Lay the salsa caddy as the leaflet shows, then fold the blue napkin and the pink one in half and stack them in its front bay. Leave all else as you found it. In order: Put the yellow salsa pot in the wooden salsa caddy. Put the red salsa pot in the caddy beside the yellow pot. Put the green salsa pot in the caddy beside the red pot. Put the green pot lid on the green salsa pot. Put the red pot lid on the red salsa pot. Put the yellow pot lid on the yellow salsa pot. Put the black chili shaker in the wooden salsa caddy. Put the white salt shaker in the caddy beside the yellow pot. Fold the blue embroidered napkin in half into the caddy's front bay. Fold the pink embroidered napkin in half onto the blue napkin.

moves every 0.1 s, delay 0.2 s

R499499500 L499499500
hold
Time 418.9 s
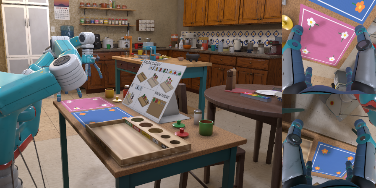C513 R418565523499600500492500600126t500427623i572500623m500572623r428500623e444531458 L426559621501600500508500400126t500573623i573500623m500427623r427500623e367530655

hold
Le503504501
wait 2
Le503503501
hold
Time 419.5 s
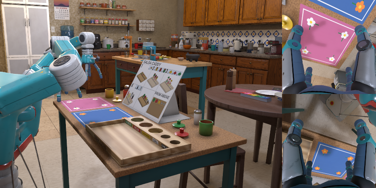C513 R418565523499600500492500600126t500427623i572500623m500572623r428500623e444531458 L426559621501600500508500400126t500573623i573500623m500427623r427500623e367531655

Le503505502
hold
Le503504501
hold
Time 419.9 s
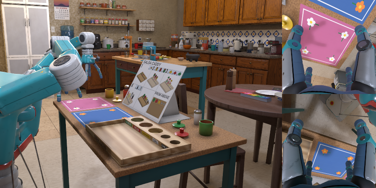C513 R418565523499600500492500600126t500427623i572500623m500572623r428500623e444531458 L426559621501600500508500400126t500573623i573500623m500427623r427500623e368533656

hold
hold
hold
hold
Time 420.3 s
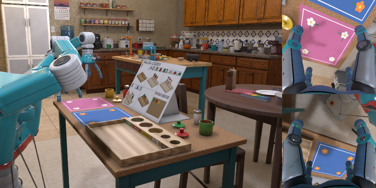C513 R418565523499600500492500600126t500427623i572500623m500572623r428500623e444531458 L426559621501600500508500400126t500573623i573500623m500427623r427500623e369534656

R499496500 L499496500
R499491500e499496501 L499490500e502497501
R498484500500500499500e499491501 L499484499500500499500e502491501
R498479500e498486501 L498480499e501485501
R499475500e497482500 L498475500e501481500
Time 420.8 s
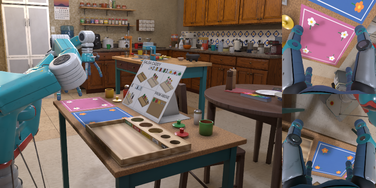C513 R418562523500600500492500600126t500427623i572500623m500572623r428500623e443529458 L426556620501600500508500400126t500573623i573500623m500427623r427500623e370532656

R500473499e496480500 L499472500e503480500
R499474499e496480500 L499474500e503480499
R499477500e496481500 L499477500e501482500
R499480500e497483500 L499480500e501483500
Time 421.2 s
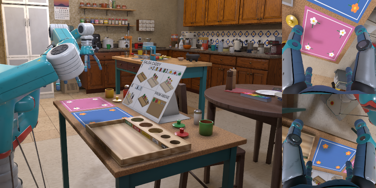C513 R417551523500600500492500600126t500427623i572500623m500572623r428500623e441520458 L426545620502600500508500400126t500573623i573500623m500427623r427500623e370523656

R499479500e497483500 L500480500e501483500
R499480500e497483500 L500480500e501483500
R500481500e498483499 L499480500e501483500
R500479500e498481499 L499478500e502482500
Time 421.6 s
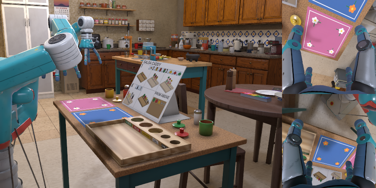C513 R417542523500600500492500600126t500427623i572500623m500572623r428500623e440513458 L426536621501600500508500400126t500573623i573500623m500427623r427500623e371516656

R499477500e497480499 L500477500e502481500
R499477500e497481500 L500477500e502482500
R500479500e498483499 L499479499e502483500
R500480500e498483499 L499480500e502484500
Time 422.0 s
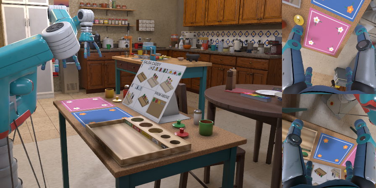C513 R417533523500600500492500600126t500427623i572500623m500572623r428500623e439504458 L426527621502600500508500400126t500573623i573500623m500427623r427500623e372508656

R499480500e499483500 L499481500e502485500
R499479500e499483500 L500480500e502483500
R500481500e499484500 L500481500e500480500
R500486499e500487499 L500485500e498481500
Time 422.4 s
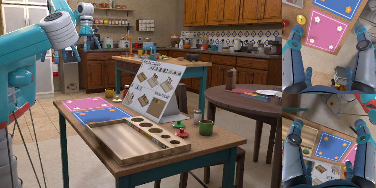C513 R418525523500600500492500600126t500427623i572500623m500572623r428500623e438497458 L426519621501600500508500400126t500573623i573500623m500427623r427500623e373501656

R499492499500500501500 L499492499e498488500
L499497500500500501500
hold
hold
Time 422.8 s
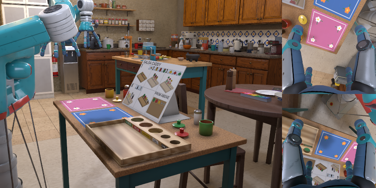C513 R418522523499600500492500600126t500427623i572500623m500572623r428500623e438493457 L426515620501600500508500400126t500573623i573500623m500427623r427500623e372496656

R499497500
hold
hold
R500499502501501499500
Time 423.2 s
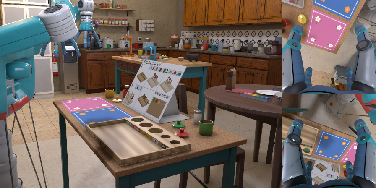C513 R418521523499600500492500600126t500427623i572500623m500572623r428500623e438493458 L426515621501600500508500400126t500573623i573500623m500427623r427500623e372496656

R502500504503502499500
R504501508505504498500
R507501511507505497500
R509502514510507496500
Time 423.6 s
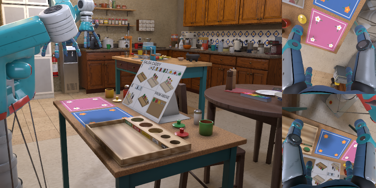C513 R419522525501600504495496600126t500427623i572500623m500572623r428500623e438494457 L426515621501600500508500400126t500573623i573500623m500427623r427500623e372496656

R512502517512508496500e501500493
R515501520514509495500e501499492
R517499522517509494500e501500492
R519497524519509494500e502503490
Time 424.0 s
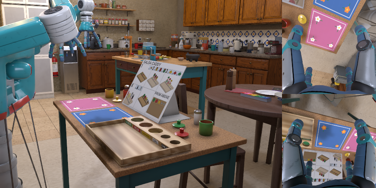C513 R425523533508598521506479598126t500427623i572500623m500572623r428500623e439494455 L426515620501600500508500400126t500573623i573500623m500427623r427500623e372496656

R522494525521509493500e502504490
R523491526523508492500e502504489
R523487526524507492500e502504488
R523483525526505492500e501502488
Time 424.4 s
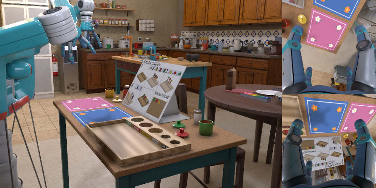C513 R434521545522586547514449585126t500427623i572500623m500572623r428500623e440495451 L426515621500600500508500400126t500573623i573500623m500427623r427500623e372496656

R521479523527502491500e501503486
R516476521527499490500e501503485
R511473518527496490500e501504486
R504472515526493490500e501505485
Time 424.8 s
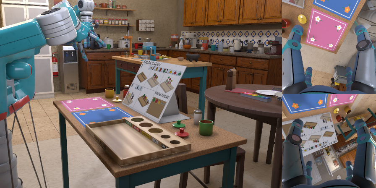C513 R444512556533558575509420559126t500427623i572500623m500572623r428500623e440496446 L426515621500600500508500400126t500573623i573500623m500427623r427500623e373496656

R498473511525489490500e501507484
R489475507523485490500e500505484
R481479502521482490500e500506483
R473485497517479489500e499504484
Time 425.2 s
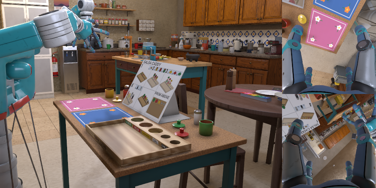C513 R443501561525522594490404525126t500427623i572500623m500572623r428500623e440498439 L426515621501600500508500400126t500573623i573500623m500427623r427500623e372496656

R467490491513477487500e498503483
R463496484510475485500e498505480
R463502476506474481500
R466508468502474476500e494501473
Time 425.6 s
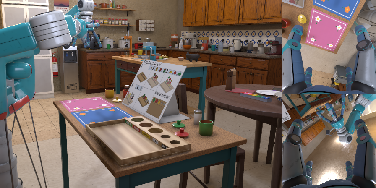C513 R429496557494500600469405498126t500427623i572500623m500572623r428500623e440500431 L426515621500600500508500400126t500573623i573500623m500427623r427500623e372496656

R470517462499476473500e491498470
R475526458495478471500e489496469
R481532455492480470500e488496471
R488540453487482470500e488499473
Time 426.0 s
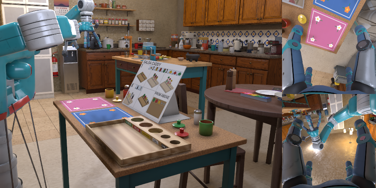C513 R416504541461510591439422482126t500427623i572500623m500572623r428500623e436499419 L426515621500600500508500400126t500573623i573500623m500427623r427500623e373496656

R495545452484484472500e487498474
R503547450481486473500e486496476
R509546448479488475500e486497477
R514543446478491477500e485496479
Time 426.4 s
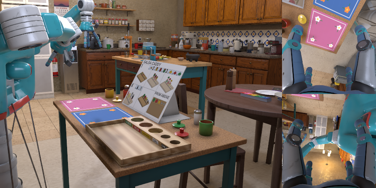C513 R414524519452547574417449479126t500427623i572500623m500572623r428500623e430498407 L426515621500600500508500400126t500573623i573500623m500427623r427500623e372496656

R518539445477493478500e485496480
R521533446477495480500e486497483
R522528447477497482500e487498485
R522522449478499484500e487498485
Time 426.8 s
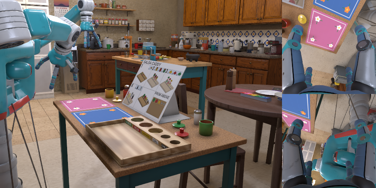C513 R423542495466581548406471482126t500427623i572500623m500572623r428500623e424497398 L426515621501600500508500400126t500573623i573500623m500427623r427500623e372496656

R521516452480500485500e488498488
R519512456482501487500e489499489
R517508461483502489500e491499491
R514505466486502491500
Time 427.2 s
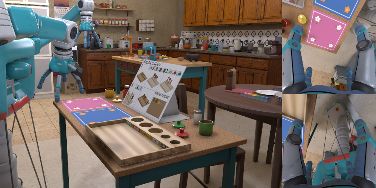C513 R433551474486597522401488487126t500427623i572500623m500572623r428500623e418496392 L426515621501600500508500400126t500573623i573500623m500427623r427500623e372496656

R511502472488502493500
R508500478490501494500
R506499484493501495500
R503499490496501497500
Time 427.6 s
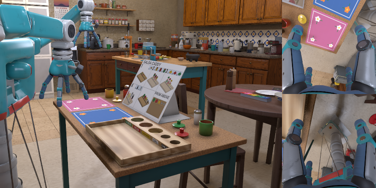C513 R438552460497600504400498491126t500427623i572500623m500572623r428500623e415495390 L426515621501600500508500400126t500573623i573500623m500427623r427500623e373496656

R501499495
hold
hold
hold
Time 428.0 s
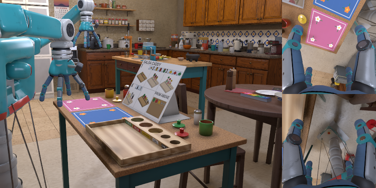C513 R440552458500600500400500492126t500427623i572500623m500572623r428500623e414495389 L426515621501600500508500400126t500573623i573500623m500427623r427500623e373496656

hold
hold
R498498501
hold
R499498500
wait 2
B502500499
B512500492
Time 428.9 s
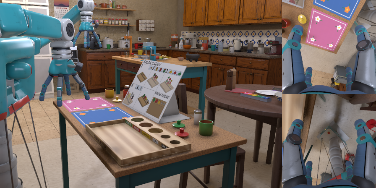C513 R439552458500600500400500492126t500427623i572500623m500572623r428500623e414495389 L426515621501600500508500400126t500573623i573500623m500427623r427500623e373496656

B526500480
L505500499 B540499467
R504501499 B549499459
L502499500 B551498457
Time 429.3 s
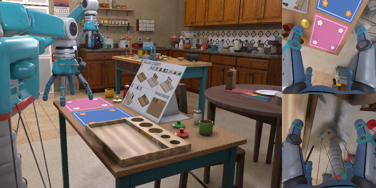C513 R447552454500600500400500497126t500427623i572500623m500572623r428500623e419495387 L441515617501600500504500400126t500573623i573500623m500427623r427500623e389496655

L500499500 B546497464
B537496478
B522495494
L495497502
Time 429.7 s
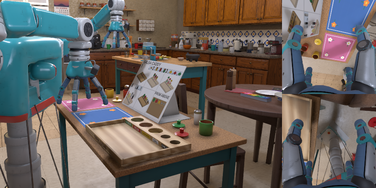C513 R459552444500600500400500510126t500427623i572500623m500572623r428500623e421495381 L474515606500600500491500400126t500573623i573500623m500427623r427500623e427496651

hold
R497498501
hold
hold
